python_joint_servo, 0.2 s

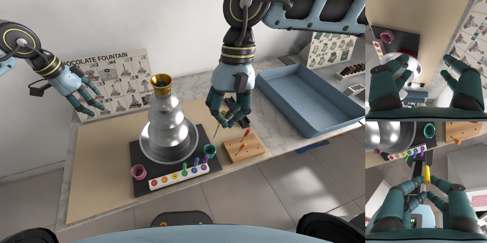R joints 125 39 -107 110 -46 94 -23, 340 -117 351, -32 0 -95, 0 -100 0, 6, tips 18 -10 131, 19 12 131, -19 6 130, -19 -4 130. L joints 82 68 -70 104 -83 89 61, 483 280 279, 11 -23 -97, 91 42 0, 65, tips 18 40 131, 19 -41 131, -19 -40 131, -19 40 131. Torso joints 728. Base. Head -3 54. Camera 127 -2 639, 59 -3 -81, -5 -100 0
right.servo_j([2.184, 0.681, -1.863, 1.922, -0.795, 1.649, -0.410])
right.gripper.move(0.006)
right.move_thumb(0.018, -0.010, 0.131)
right.move_index(0.019, 0.012, 0.131)
right.move_middle(-0.019, 0.006, 0.130)
right.move_ring(-0.019, -0.004, 0.130)
left.servo_j([1.430, 1.183, -1.229, 1.812, -1.446, 1.561, 1.067])
left.gripper.move(0.065)
left.move_thumb(0.018, 0.040, 0.131)
left.move_index(0.019, -0.041, 0.131)
left.move_middle(-0.019, -0.040, 0.131)
left.move_ring(-0.019, 0.040, 0.131)
torso.move(0.728)
base.move(0.000, 0.000, 0.000)
head.move(-0.047, 0.941)

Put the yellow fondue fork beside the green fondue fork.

right.servo_j([2.188, 0.552, -1.817, 1.946, -0.714, 1.487, -0.101])
right.gripper.move(0.000)
right.move_thumb(0.018, 0.003, 0.125)
right.move_index(0.019, -0.009, 0.121)
right.move_middle(-0.019, -0.011, 0.121)
right.move_ring(-0.019, 0.012, 0.120)
left.servo_j([1.430, 1.183, -1.228, 1.811, -1.445, 1.561, 1.066])
head.move(-0.049, 0.941)
